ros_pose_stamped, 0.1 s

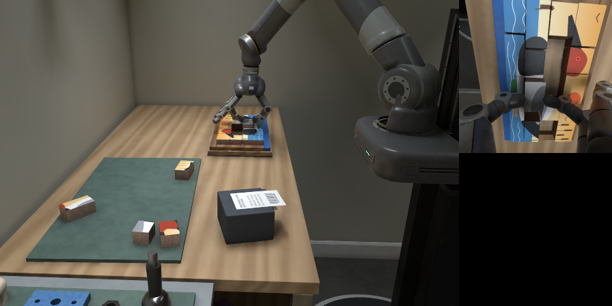R 466 -428 69, 4 1 -100, 100 1 4, 29, tips 0 -29 158, 30 116 164, 0 23 160, -30 115 165. Base. Camera 457 1046 527, 5 -93 -37, -100 -5 0
pose: {position: {x: 0.4656, y: -0.4283, z: 0.0691}, orientation: {x: 0.704, y: 0.710, z: 0.017, w: 0.011}}
gripper: {position: 0.0291}
thumb: {thumb_x: 0.0000, thumb_y: -0.0290, thumb_z: 0.1578}
index: {index_x: 0.0303, index_y: 0.1162, index_z: 0.1643}
middle: {middle_x: 0.0000, middle_y: 0.0235, middle_z: 0.1602}
ring: {ring_x: -0.0303, ring_y: 0.1150, ring_z: 0.1652}
base: {forward: 0.0000, left: 0.0000, turn_left: 0.000}

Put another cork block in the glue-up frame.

pose: {position: {x: 0.4636, y: -0.4276, z: 0.0629}, orientation: {x: 0.704, y: 0.709, z: 0.019, w: 0.014}}
gripper: {position: 0.0142}
thumb: {thumb_x: 0.0000, thumb_y: -0.0270, thumb_z: 0.1570}
index: {index_x: 0.0303, index_y: 0.1198, index_z: 0.1605}
middle: {middle_x: 0.0000, middle_y: 0.0206, middle_z: 0.1591}
ring: {ring_x: -0.0303, ring_y: 0.1202, ring_z: 0.1601}
